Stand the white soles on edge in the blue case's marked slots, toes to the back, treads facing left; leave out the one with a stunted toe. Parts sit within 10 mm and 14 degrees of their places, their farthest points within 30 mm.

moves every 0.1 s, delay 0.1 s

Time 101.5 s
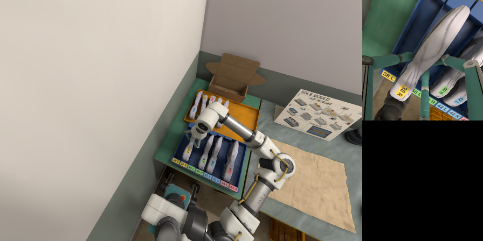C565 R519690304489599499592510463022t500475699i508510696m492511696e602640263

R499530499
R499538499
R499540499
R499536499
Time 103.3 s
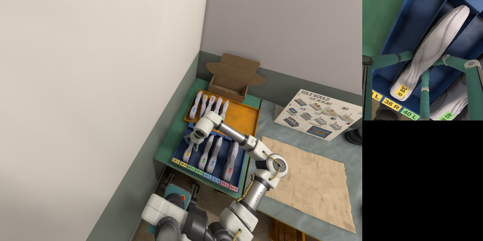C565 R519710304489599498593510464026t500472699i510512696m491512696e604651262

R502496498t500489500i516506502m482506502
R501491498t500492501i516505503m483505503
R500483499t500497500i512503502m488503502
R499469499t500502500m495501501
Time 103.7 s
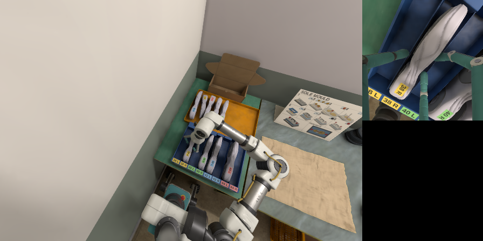C565 R520709303489599499593510464054t500462699i526517698m473517699e605650262

R500457501i503500501
R504453505m498500500e498474499
R510456511501500499500
R522470522
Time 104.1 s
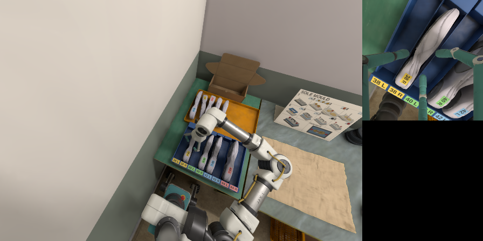C565 R521696304489599499593510464058t500464699i530517700m470517699e604642262

R533483532502501499500
R542493541503501499500
R546497545504501498500
R548498547504500498500
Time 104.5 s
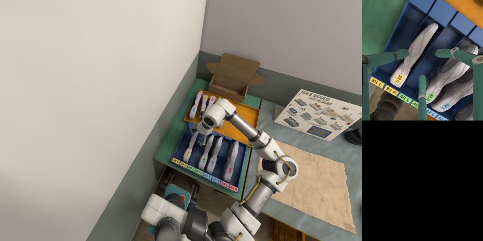C565 R531690314489599501592510463058t500464699i530517700m469517699e606640259

R548499547504500498500
R548500548504500498500
R548500548504501498500
R548499548505501498500
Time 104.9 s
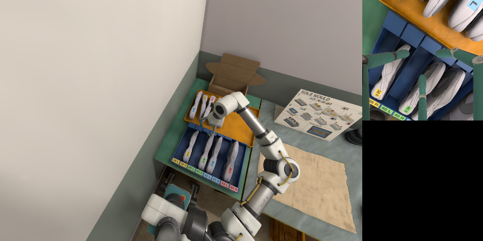C565 R547690330491599505593510463058t500464699i530517700m469517699e606641259

R548499548
R549498548505500498500
R549499547504500498500
R549499547505500498500
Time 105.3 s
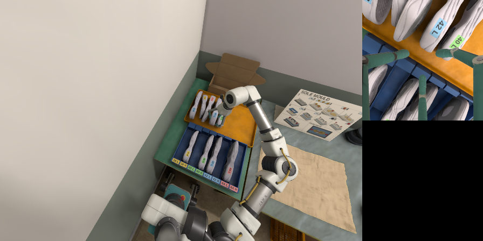C565 R564691346492599508592511463058t500464699i530517700m469517699e603640261

R547499547505501498500
R545502545505501498500
R541504541504501498500
R531507531503500498500
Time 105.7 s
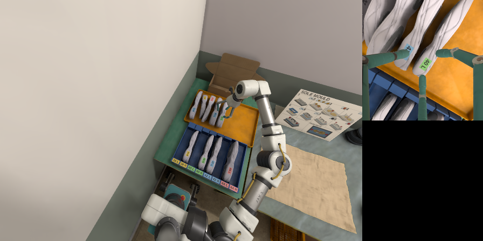C565 R579691362493599513592511463058t500464699i530517700m469517699e596639267

R521507521
R511505510
hold
hold
